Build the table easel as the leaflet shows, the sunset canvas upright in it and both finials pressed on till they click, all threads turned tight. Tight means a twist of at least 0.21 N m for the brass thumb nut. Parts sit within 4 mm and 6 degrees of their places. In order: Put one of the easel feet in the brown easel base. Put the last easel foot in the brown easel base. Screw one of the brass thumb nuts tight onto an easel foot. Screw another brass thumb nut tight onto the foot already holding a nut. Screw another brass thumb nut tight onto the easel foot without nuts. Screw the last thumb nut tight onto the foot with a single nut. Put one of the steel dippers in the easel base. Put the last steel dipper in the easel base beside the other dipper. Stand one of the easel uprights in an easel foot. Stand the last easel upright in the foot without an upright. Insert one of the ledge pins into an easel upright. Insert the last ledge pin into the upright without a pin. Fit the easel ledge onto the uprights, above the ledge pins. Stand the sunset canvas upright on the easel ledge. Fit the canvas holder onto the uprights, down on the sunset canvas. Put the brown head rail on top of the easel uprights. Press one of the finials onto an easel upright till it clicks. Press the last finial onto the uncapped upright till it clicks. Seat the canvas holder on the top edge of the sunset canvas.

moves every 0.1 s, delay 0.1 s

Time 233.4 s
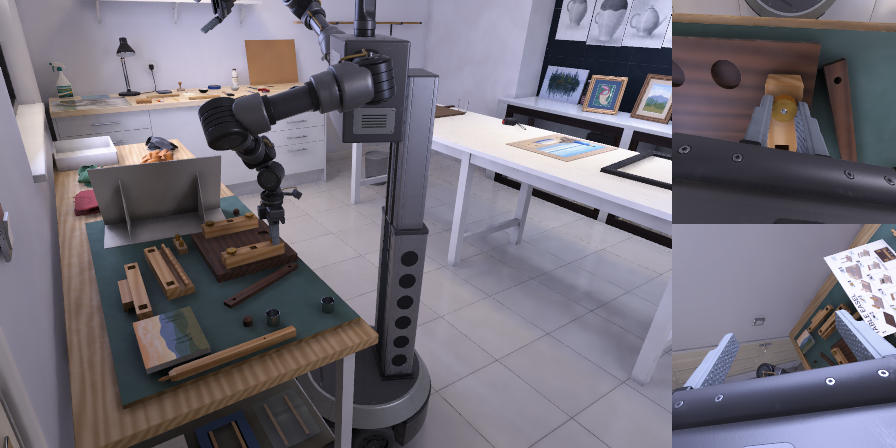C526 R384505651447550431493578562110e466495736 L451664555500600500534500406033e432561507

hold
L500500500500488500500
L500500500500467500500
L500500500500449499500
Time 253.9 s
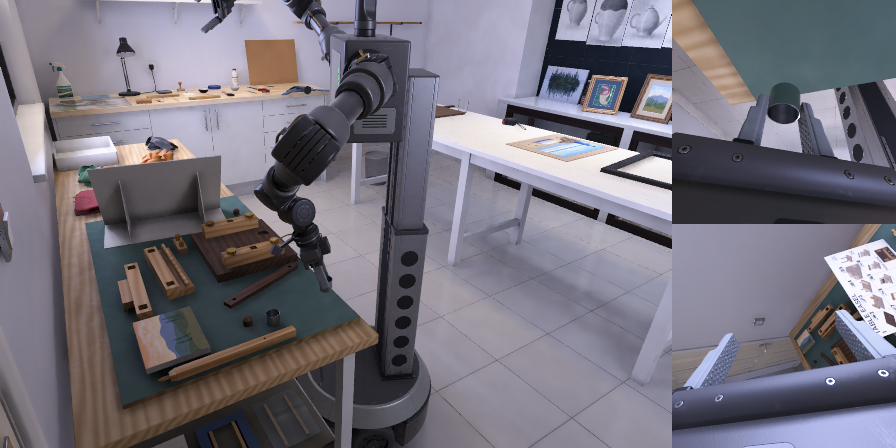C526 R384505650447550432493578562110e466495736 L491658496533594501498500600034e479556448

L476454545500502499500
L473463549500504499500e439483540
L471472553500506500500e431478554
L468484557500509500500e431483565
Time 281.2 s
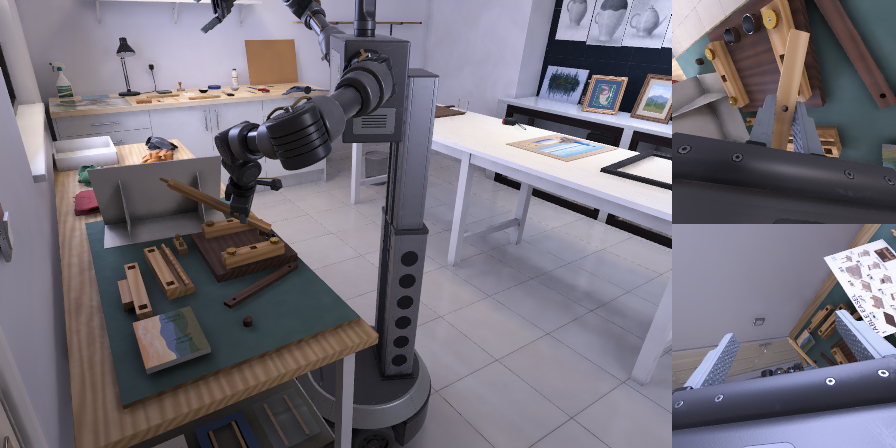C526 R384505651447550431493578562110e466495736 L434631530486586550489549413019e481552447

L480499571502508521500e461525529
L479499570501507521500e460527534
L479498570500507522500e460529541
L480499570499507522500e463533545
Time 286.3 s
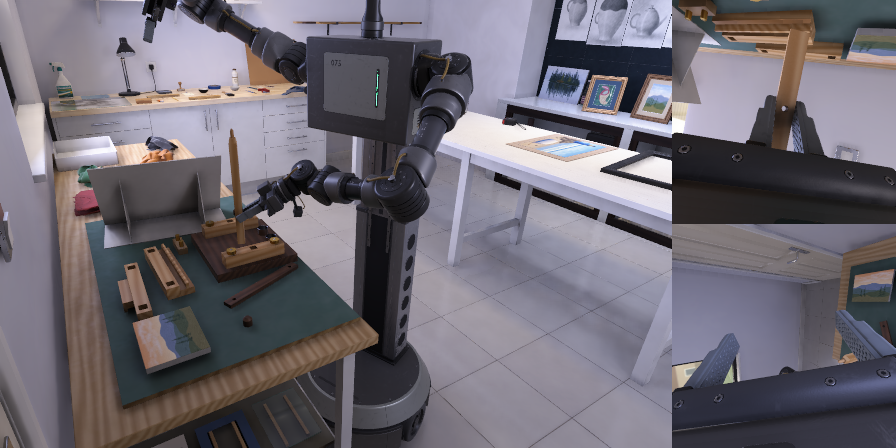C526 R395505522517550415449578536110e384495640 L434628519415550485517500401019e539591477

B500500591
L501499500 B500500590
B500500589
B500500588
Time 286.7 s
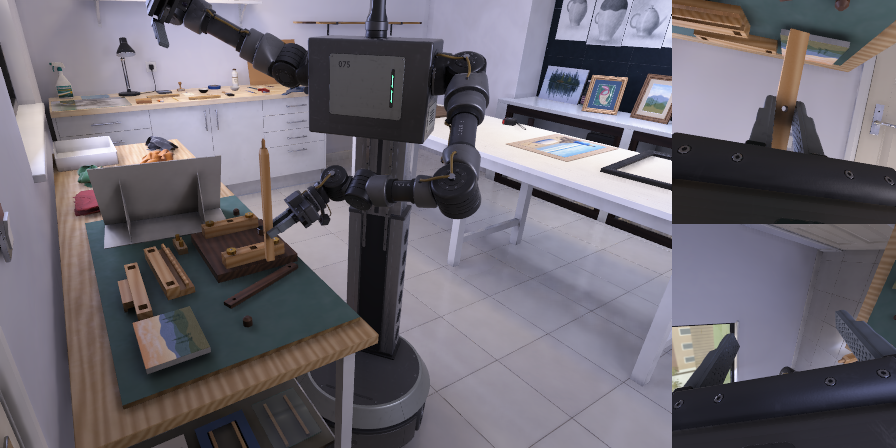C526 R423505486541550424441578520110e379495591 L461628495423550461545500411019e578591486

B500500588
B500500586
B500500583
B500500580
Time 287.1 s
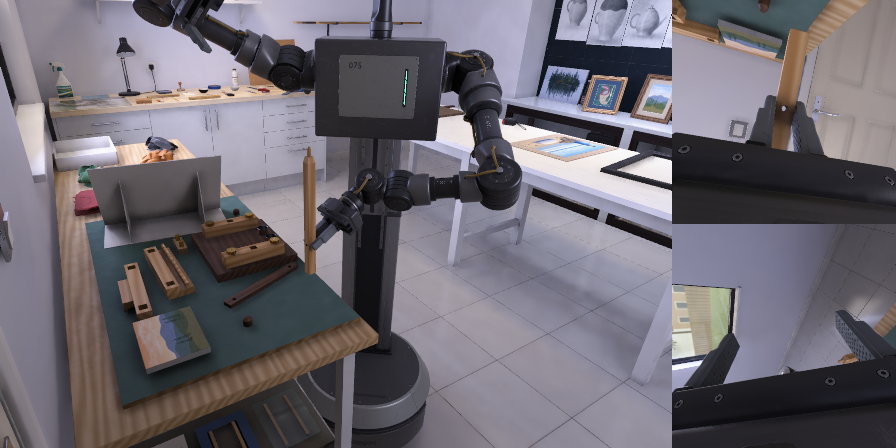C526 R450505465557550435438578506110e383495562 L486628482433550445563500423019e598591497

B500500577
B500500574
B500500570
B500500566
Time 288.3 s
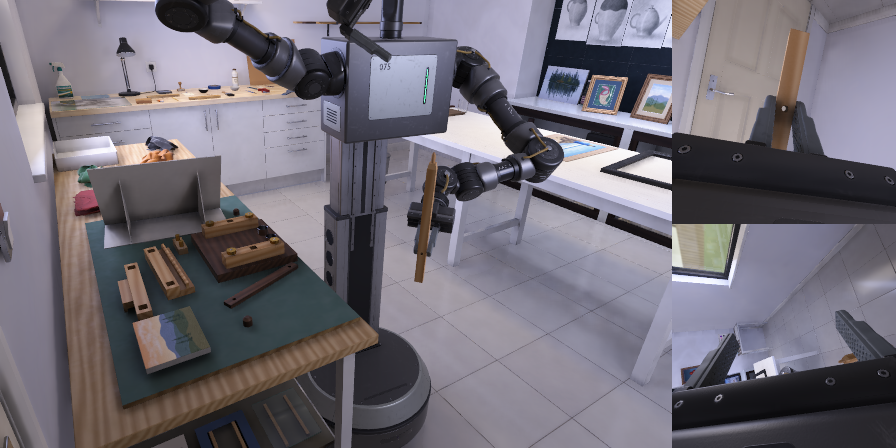C526 R531505443582550474444578473110e424495490 L552628476471550418594500467019e641591548

B500500519
B500500514
R498499501 L499500500 B500500508
B498500503
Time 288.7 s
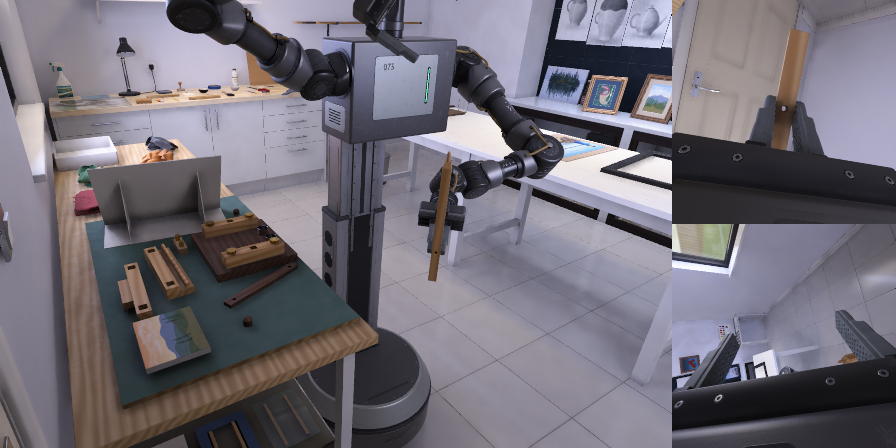C526 R539505443584550478445578470110e429495485 L559628477476550417596500472019e643591553

B490500500
L499499501 B478500500
B465500500
B454500499
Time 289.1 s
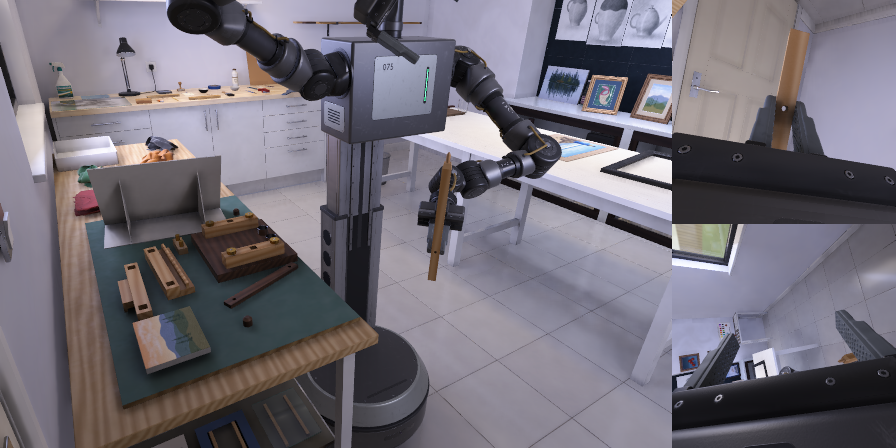C526 R537506446584551479445578470110e425495492 L556629481476550417596500472019e639591560

B444501499
B438500500
B435500502
B434500501
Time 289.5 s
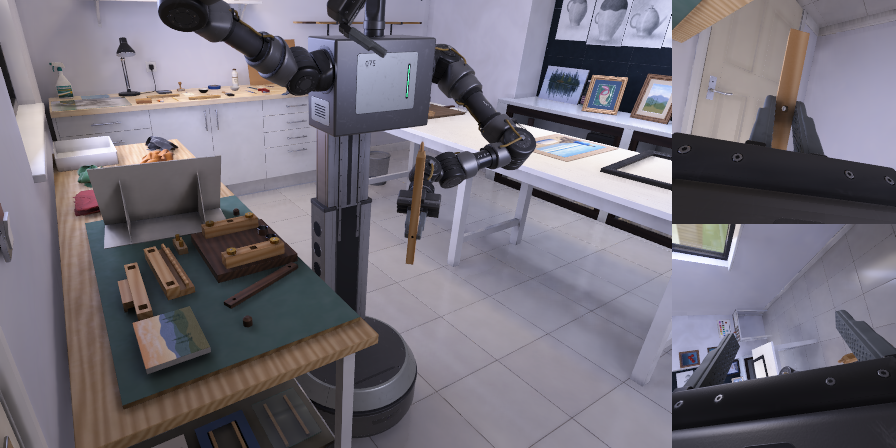C526 R524505469584550478445578469110e412495514 L544628503476550417596500472019e627591581

B435500499
B440500500
R500500501 B449500500
B460500500
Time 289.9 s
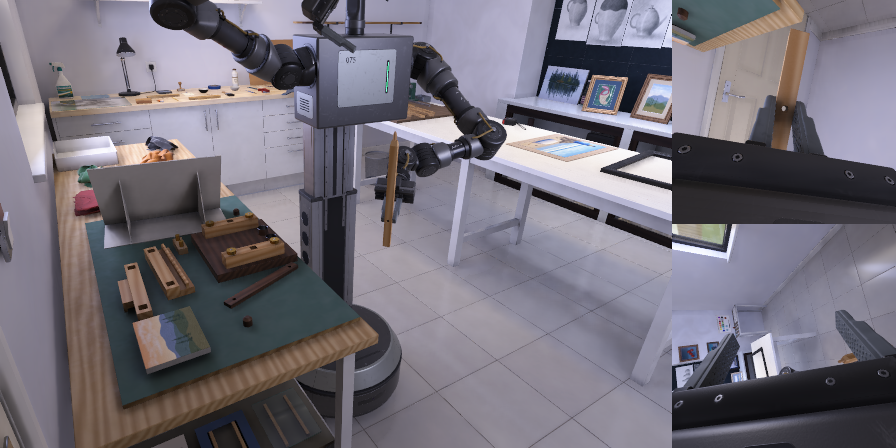C526 R511505492584550478445578470110e400495535 L531628526476550417596500472019e615591603

B472500500
B485500500
B495500497
B500500488
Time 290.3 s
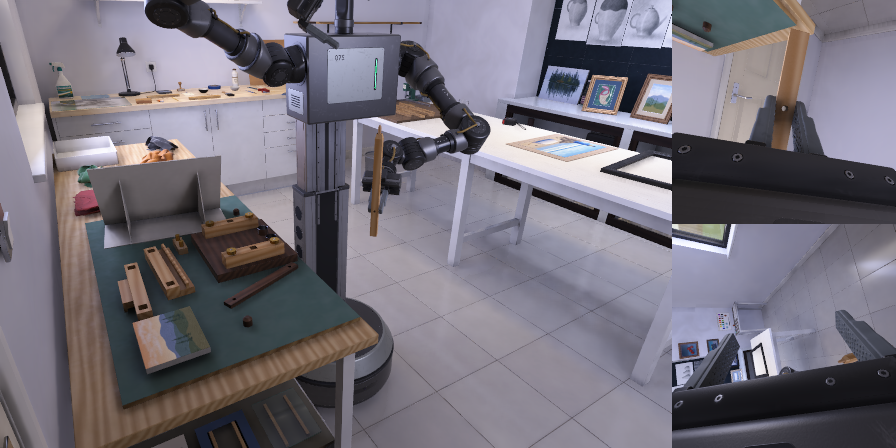C526 R506505501584550478445578469110e396495542 L526628535476550417596500472019e611591609

B501500476
R497499501 L498499501 B501500463
B500500452
B500500443
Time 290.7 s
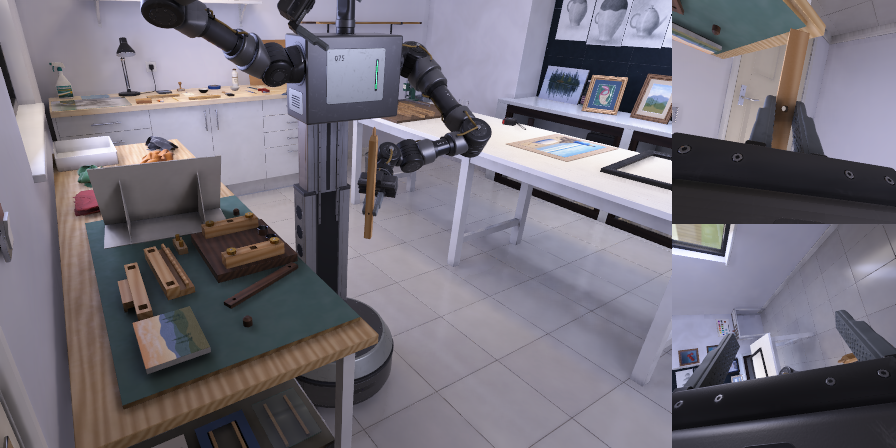C526 R496505499582550472443578474110e386495552 L517628532470550419594500465019e606591599

R498499501 L498500500 B500500435
R500500500 B500500428
R500500500 L500500500 B500500423
L499499501500501500500 B500500420
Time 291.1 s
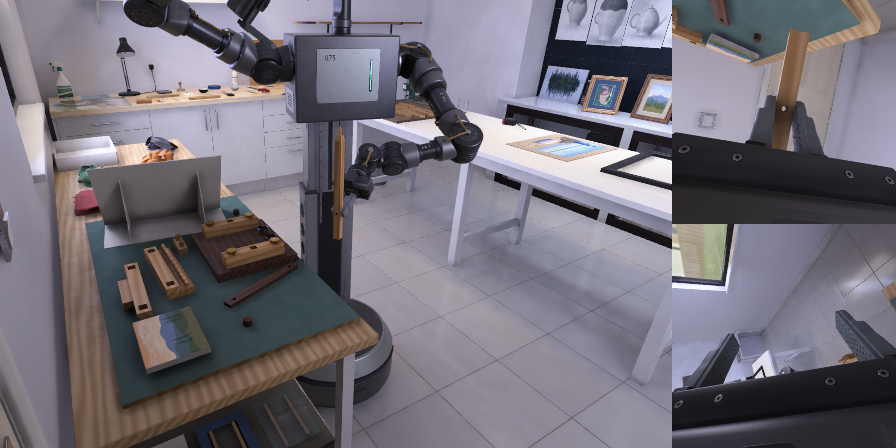C526 R469505502576550459440578484110e372495570 L496628531457550425587500450019e596591583

B500500418
B500500420
B500500421
B500500425
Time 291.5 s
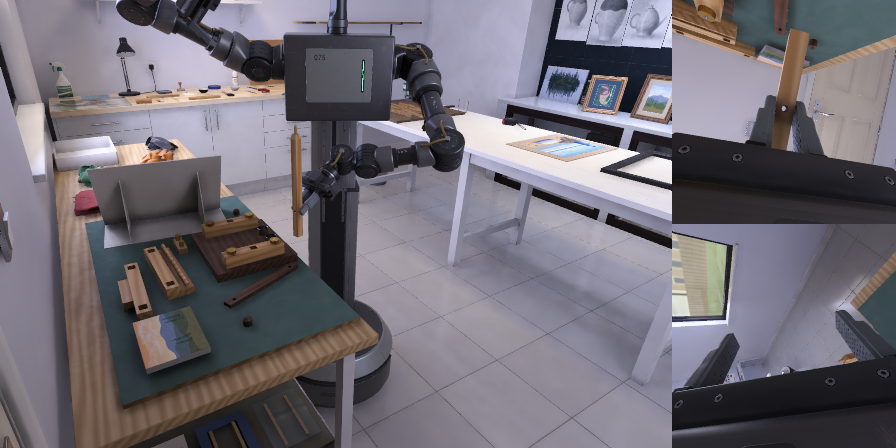C526 R434505513564550442438578498110e356495601 L467628535440550438572500431019e577591563

B500500431
B500500439
L501499500 B500500448
L502499500 B500500459
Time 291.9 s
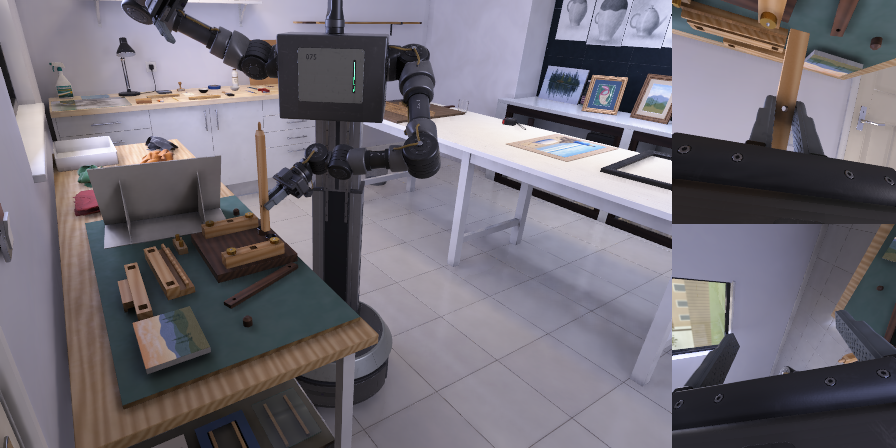C526 R404505531550550430439578512110e347495637 L441628544428550452555500416019e553591547

R502500499 B500500470
R503500498 B500500482
L502500499
R503500498 L502500499500499500500
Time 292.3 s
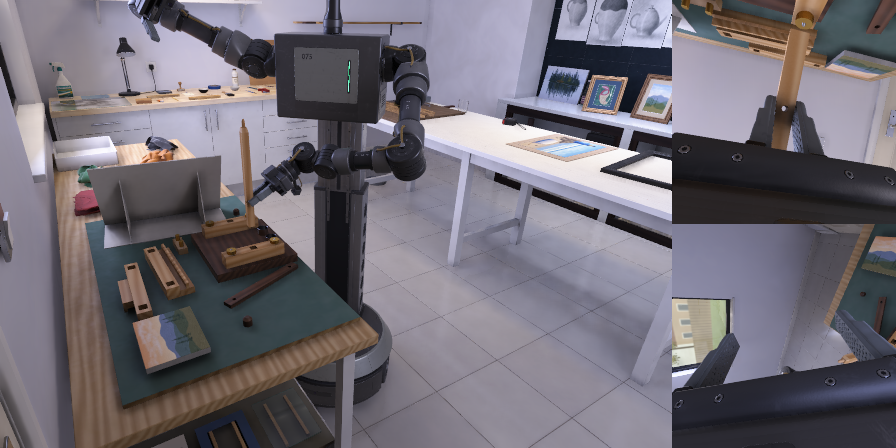C526 R395505538545550426440578517110e346495646 L433628549424550458548500412019e547591543

hold
hold
hold
L500505499
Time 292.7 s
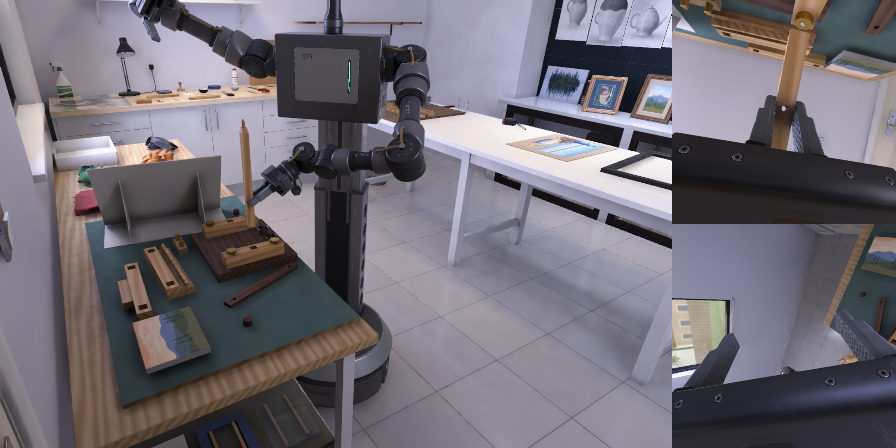C526 R396505538545550426440578517110e346495645 L434628549425550457549500413019e547591543

L502512497500499500500
L503522495
L504528494500498501500
L503525494e500507505
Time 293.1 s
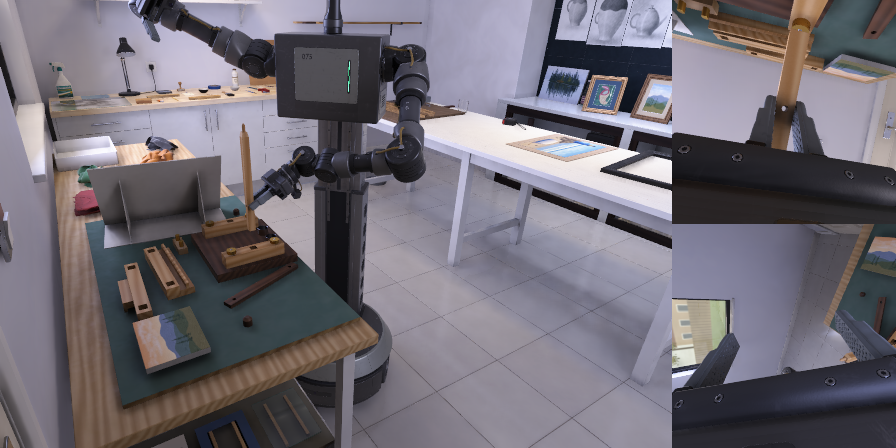C526 R396505538545550426440578517110e346495645 L434634548425550457550500413019e547594545

L502519496
L501509497
hold
hold
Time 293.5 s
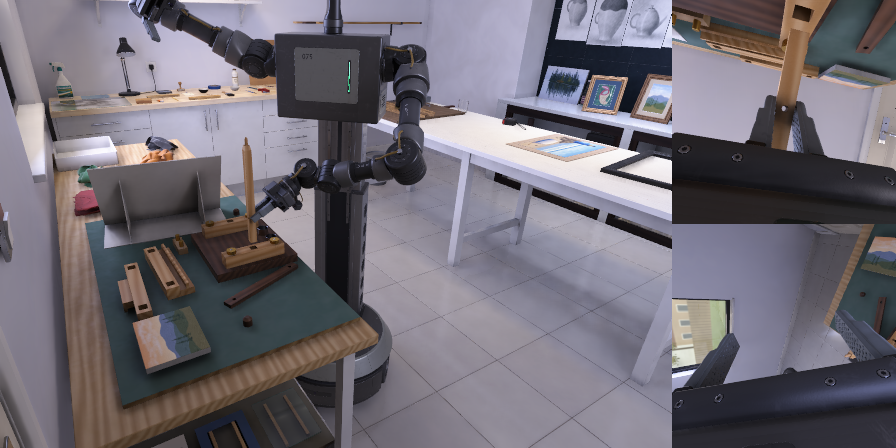C526 R396505538545550426440578517110e346495645 L435640546425550456551500414019e547595546

hold
L500500500
L500501501
L500502501
L500504501
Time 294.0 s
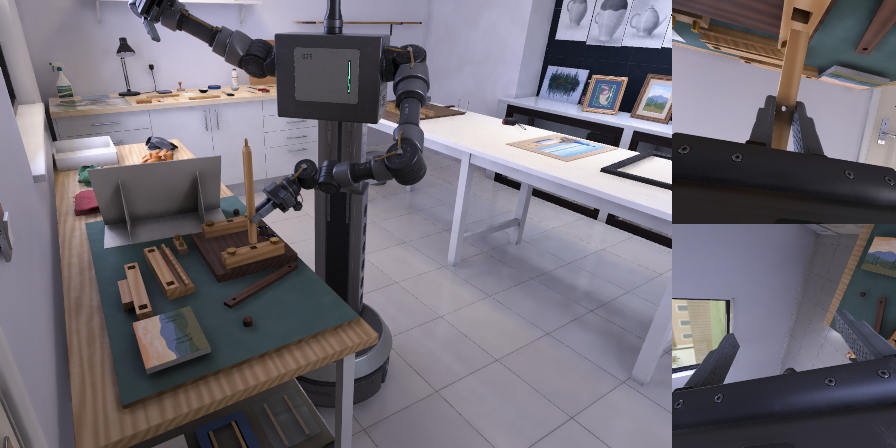C526 R396505538545550426440578517110e346495645 L435641546425550456551500414019e547595546

L500505500
L500505500
L500505500
L500506500500500499500
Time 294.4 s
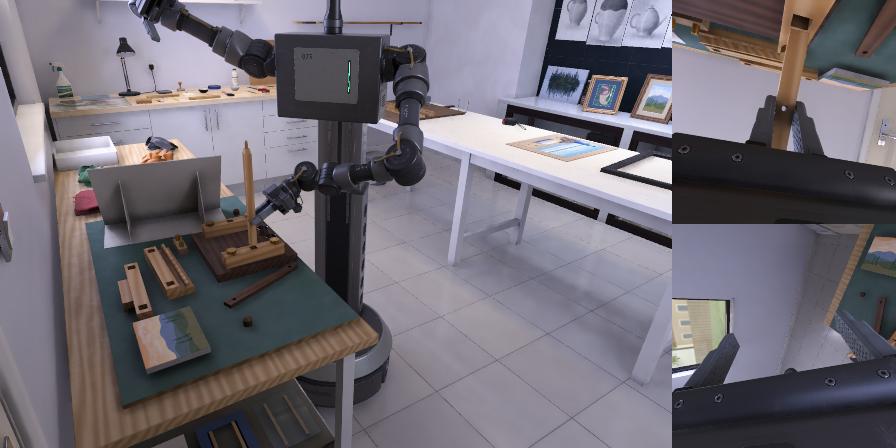C526 R396505538545550426440578517110e346495645 L435643546425550456551500414019e547596547

L500506501
L500505501
L500505501
L500506500
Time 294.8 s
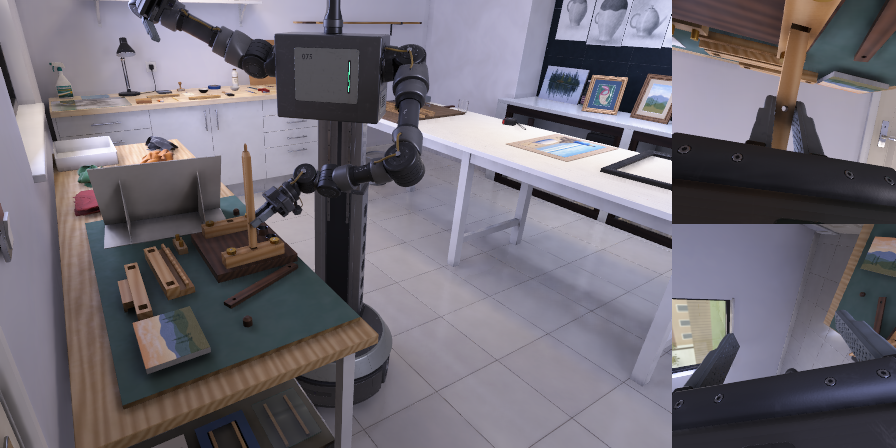C526 R396505538545550426440578517110e346495645 L435645546426550456551500414019e547597548

L501506500
L501506500
L500505500
L500504500
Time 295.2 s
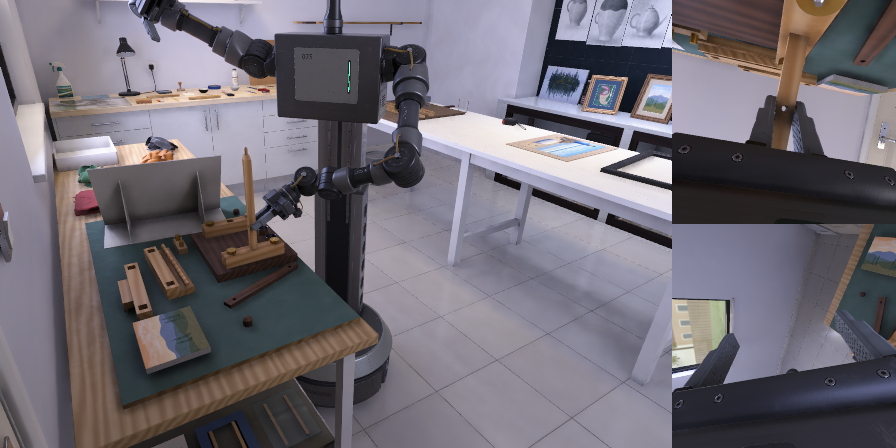C526 R396505538545550426440578517110e346495645 L435647546426550456551500414019e547598549

L500502500
hold
hold
hold
L500503500
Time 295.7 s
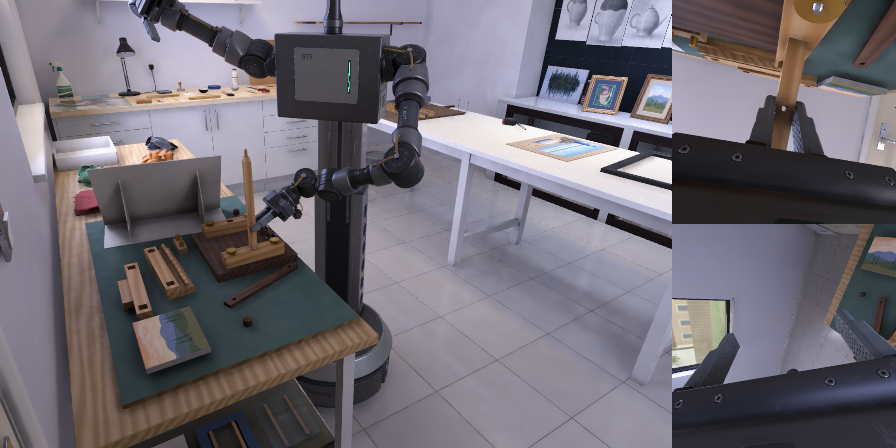C526 R396505538545550426440578517110e346495645 L435648546426550456551500414019e546599549

L501507500
L501512500e497503503
L501514500
L500514500
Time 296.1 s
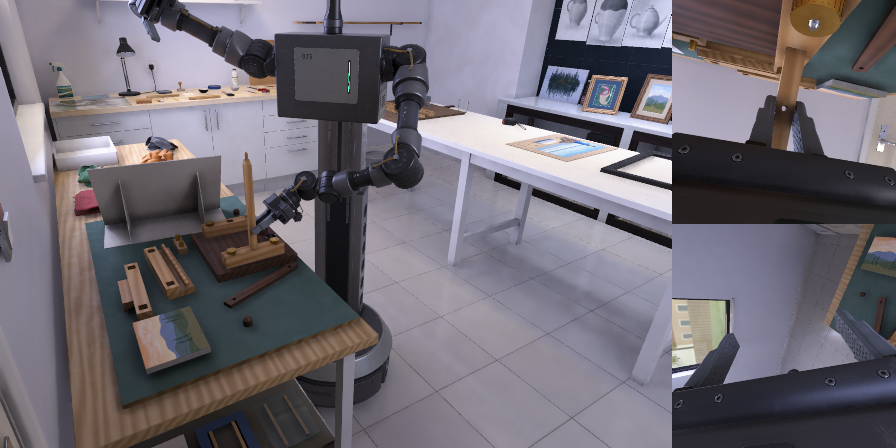C526 R396505538545550426440578517110e346495645 L435652546426550456551500414019e546600550

L500512500
L500508500
L501504500
L501502500
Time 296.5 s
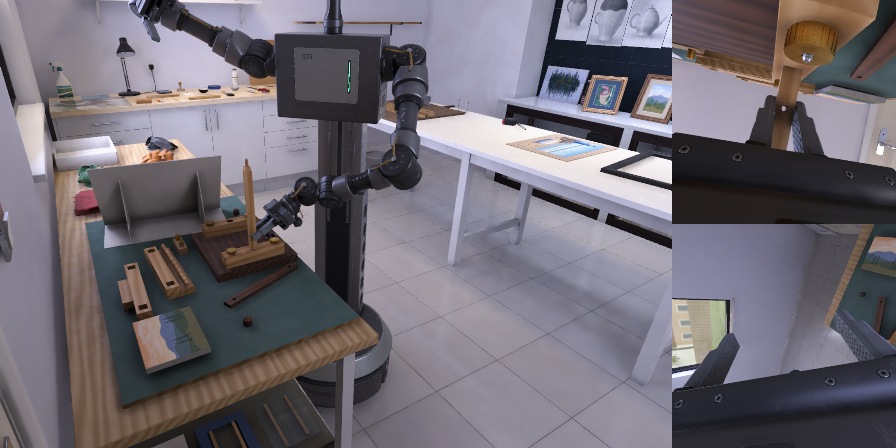C526 R396505538545550426440578517110e346495645 L435655546426550456551500414019e545601552

hold
hold
L500500500500500500500
hold
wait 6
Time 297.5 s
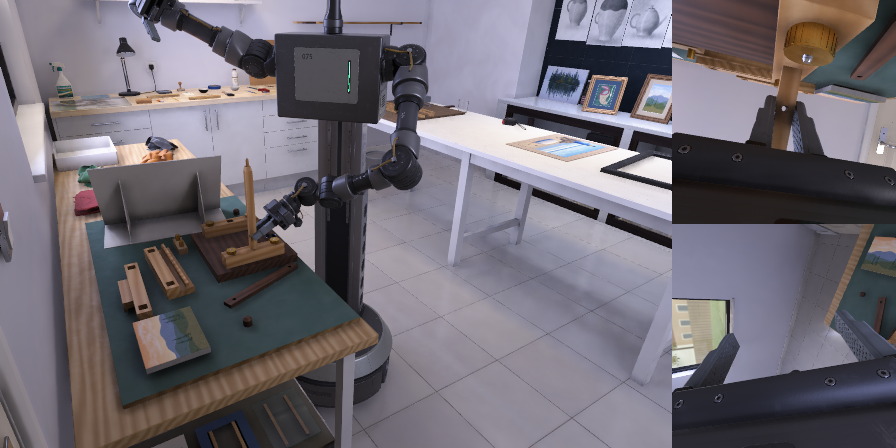C526 R396505538545550426440578517110e346495645 L435655546425550456551500414019e545601552

L500500500500500500514
hold
hold
hold
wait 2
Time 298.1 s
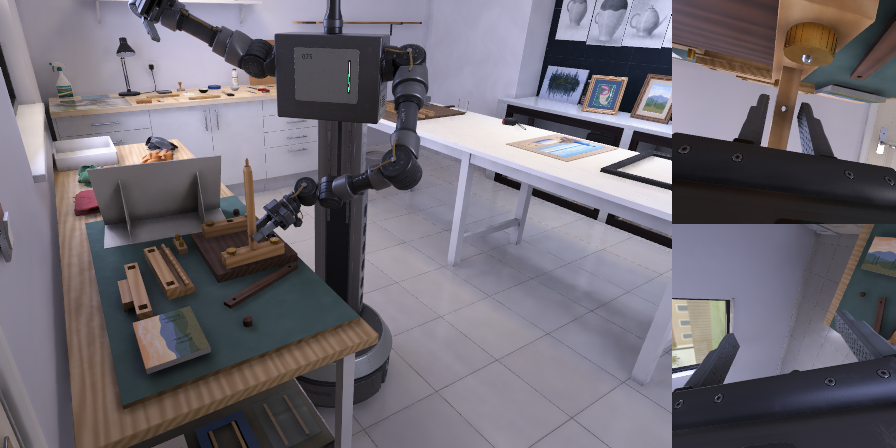C526 R396505538545550426440578517110e346495645 L435655546426550456551500414033e545601552

L501499501
L505498503
L510495505
L517490510
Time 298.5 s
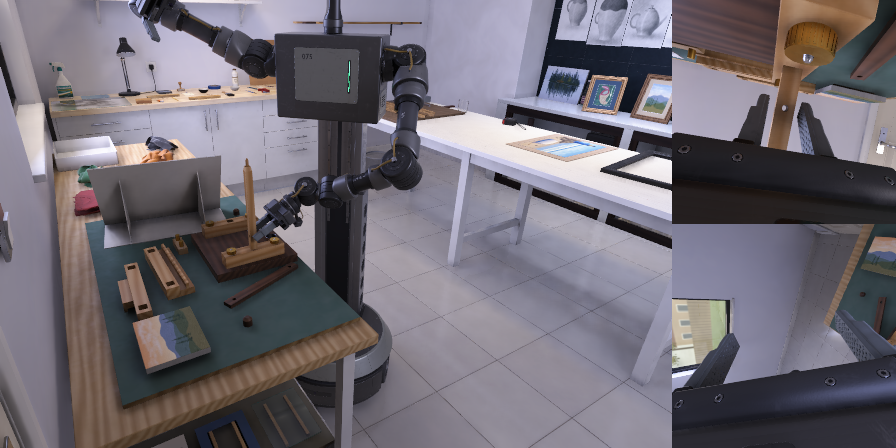C526 R396505538545550426440578517110e346495645 L435655547426550456551500414033e546601552

L522486512
L520487511
L515490508
hold
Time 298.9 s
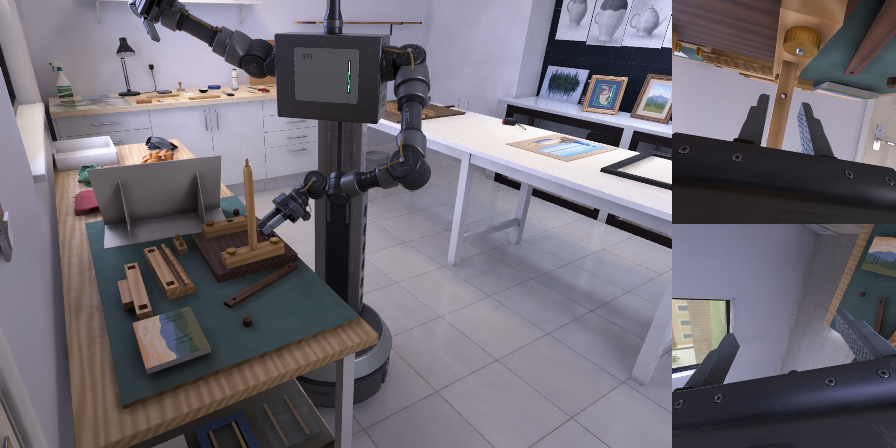C526 R396505538545550426440578517110e346495645 L443650551426550456551500414033e553601551

hold
L500500500
hold
hold
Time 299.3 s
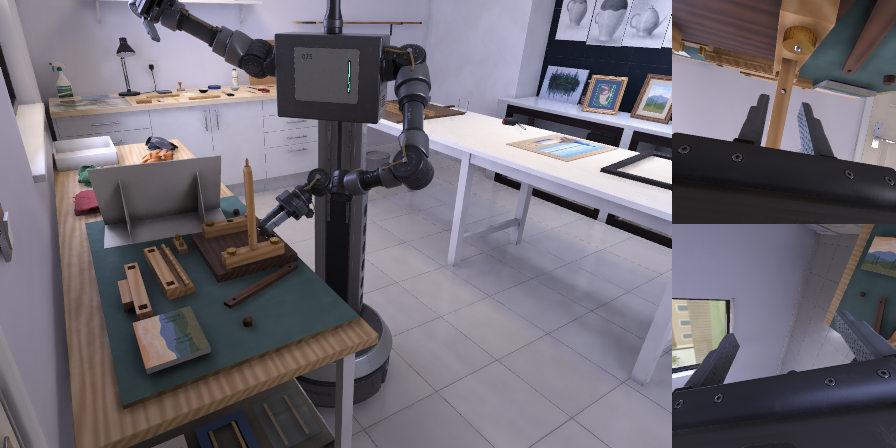C526 R396505538545550426440578517110e346495645 L444649551426550456551500414033e553601551

hold
R494506503502502498460 L505492498498501498500e502492493
R486515505505504496460 L510482494495503497500e507483486
R473528510509507492460 L519466488490507494500e517470476
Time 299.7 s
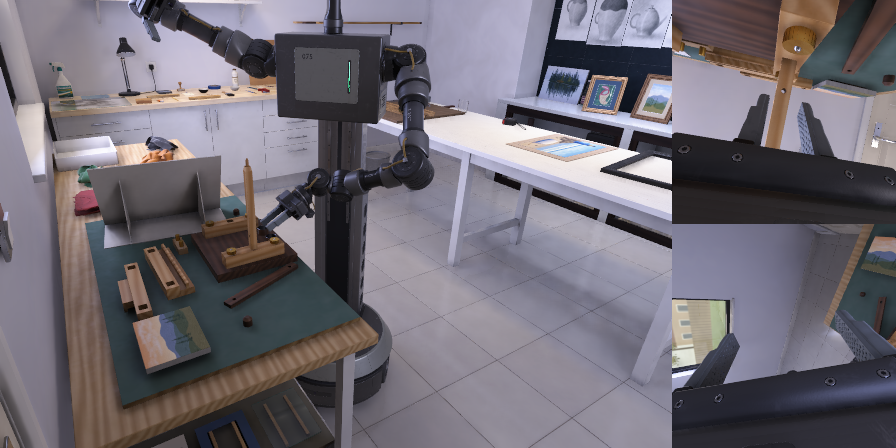C526 R395506538544551426441578519103e345497646 L445648551426550456550498414033e554598548

R464537513512510488460 L526455485487510492500e525460471
R457545517514512486464 L532446481484511490500e531449468
R454548519516513485500 L534441480482512490500e533440469
R453551521517514485500 L535439479481513489500
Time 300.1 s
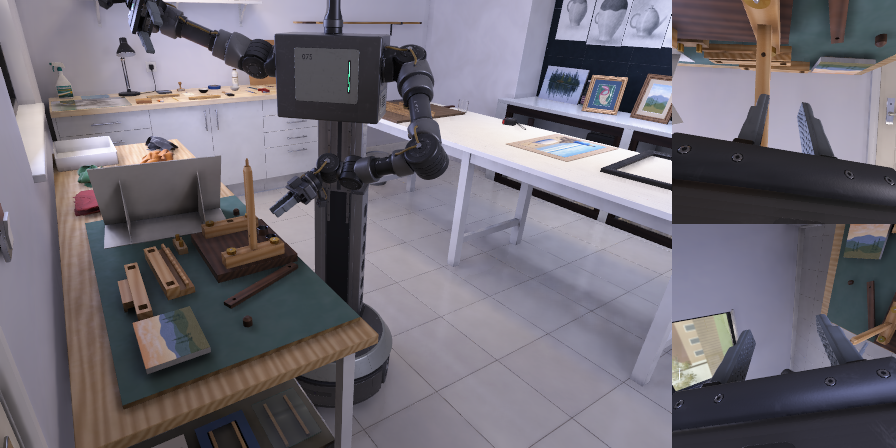C526 R383518542543555428454582535064e342504651 L454633546426550456540481410033e562587540

R454551521518516484500 L536439479481513489500
R455552522519517484500 L536439478482513489500
R456550523519517485500 L536439479482513489500e530406488
R457551525519517485500 L536439479482513489500e530404497
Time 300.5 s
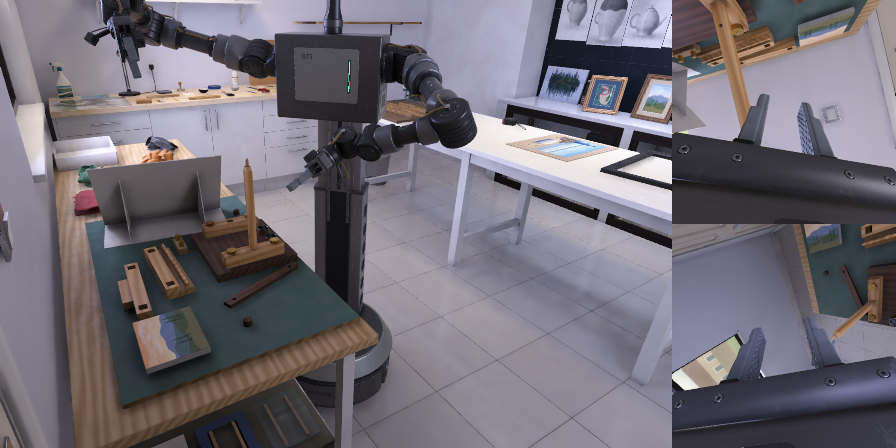C526 R363540551541563434484576563045e338517658 L469608537425550456518452414033e578551530

R459551527520518485500 L536439479482512489500
R460551529521520485500 L536440479482512489500
R461551531521521485500 L536439479481512488500
R463552532522522485500 L537439479481513488500
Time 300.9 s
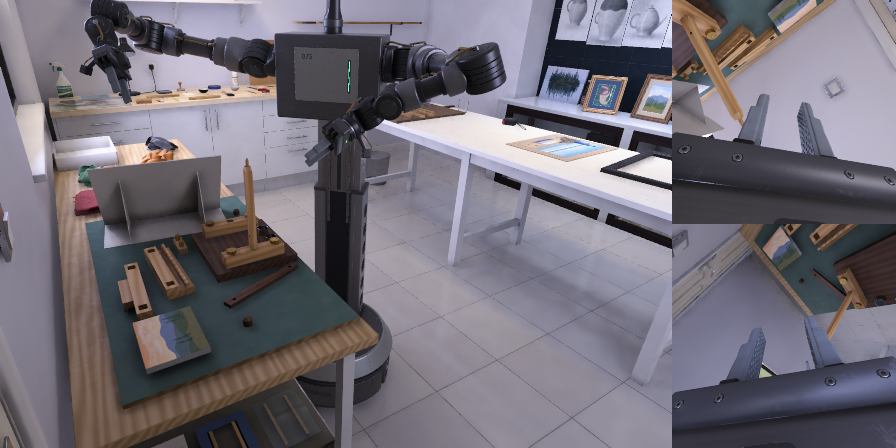C526 R348560561540571442516557581045e337524662 L482585530425550457497432427033e592521535

R464553534523523485500 L537439478481513489500e546449539
R466552535524524486500 L536440478482513489500
R468552537524525486500 L536439478482512489500
R471552539525526487500 L536439478482512489500
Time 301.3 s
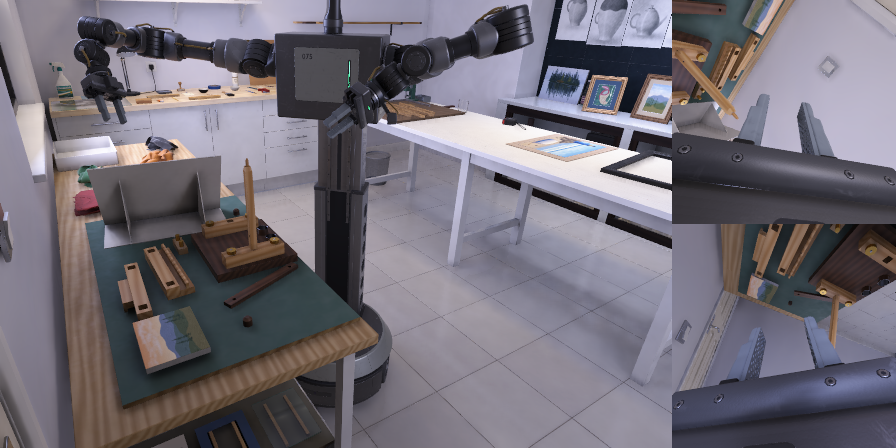C526 R334580574539579453550525583045e336528662 L496562522425550457475418448033e610505551

R474552541525527487500 L535439479482512489500
R477551542526527488500 L535439479482512489500e529488534
R479551543526528489500 L535439479482512490500e523489531
R482550544527528491500 L536440478481513490500e518491527
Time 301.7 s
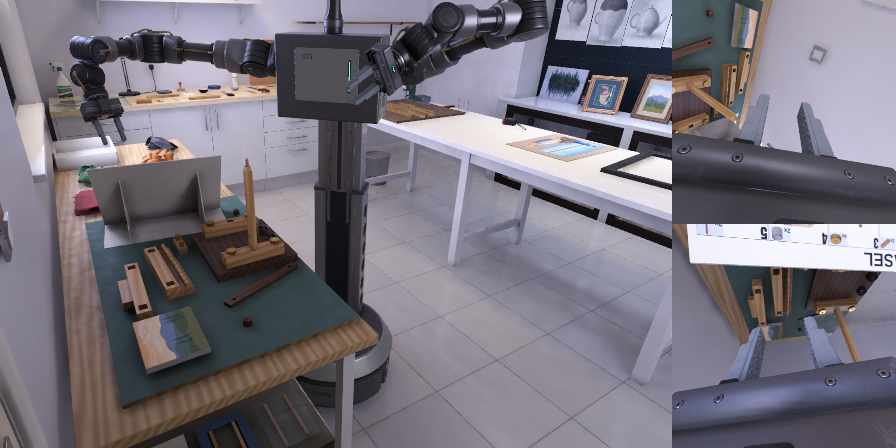C526 R324599590539586467577489563045e336531660 L509539514425551457457414473033e622500564

R485550545527529492500 L536440478481513490500e513490523
R489548545526529493500 L534442480482512490500
R491547545526529494500 L531447481484511491500
R494548545527529495500 L524458485487508492500
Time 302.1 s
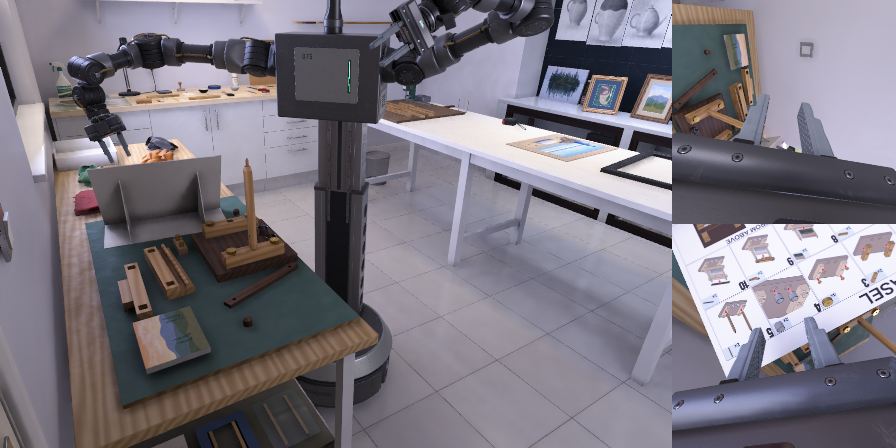C526 R319616604539590481590467527045e336533658 L521519507425550458445417499033e625497570

R496547544527529496500 L516471489491506495500
R499548544527529498500 L508485494
R501547544527529499500e502525490 L503494497498501499500
R505548543527529501500e502529490 Le499497502
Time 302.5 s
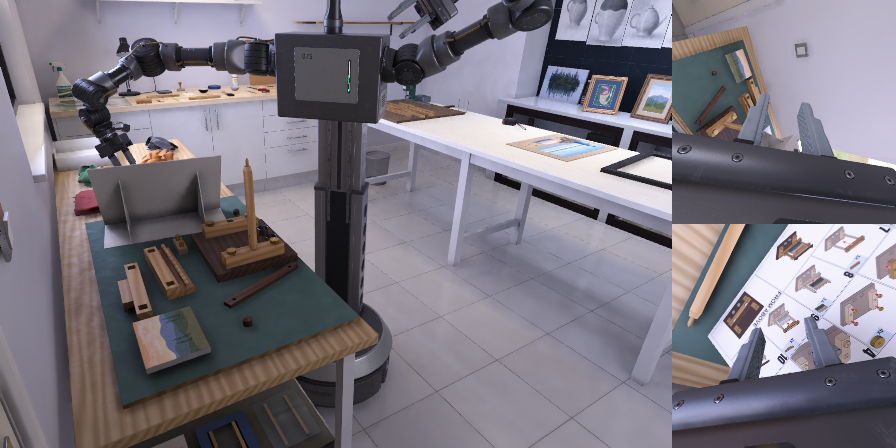C526 R317636624540592500588462472045e336541652 L529506502425550458439422515033e625494573

R507548542527529502500e503533488
R509549540526529503500
R511551538526528504500
R513548533522524504500
